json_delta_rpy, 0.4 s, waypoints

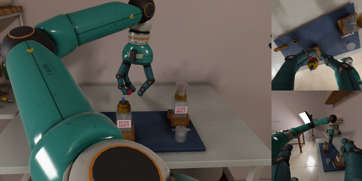R 456 -84 322, -14 99 -7, 99 14 2, 126, tips 0 -75 146, 12 74 147, -12 74 147. L 551 278 152, 0 6 -100, -24 -97 -5, 20, tips 0 19 146, 12 -10 144, -12 -27 148. Base. Camera -45 196 430, 90 12 -42, 14 -99 2

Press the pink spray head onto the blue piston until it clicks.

{"right": {"position": {"x": 0.0, "y": 0.4, "z": 0.2}}, "left": {"position": {"x": 27.5, "y": -16.3, "z": -80.0}, "rotation": {"roll": -0.6, "pitch": -0.4, "yaw": 0.1}, "grip": 0.19, "thumb": {"thumb_x": 0.0, "thumb_y": 0.1, "thumb_z": 0.0}, "index": {"index_x": 0.0, "index_y": -52.1, "index_z": 3.6}, "middle": {"middle_x": 0.0, "middle_y": 44.5, "middle_z": -22.1}}, "base": {"forward": -0.3, "left": -0.1, "turn_left": 0.0}}
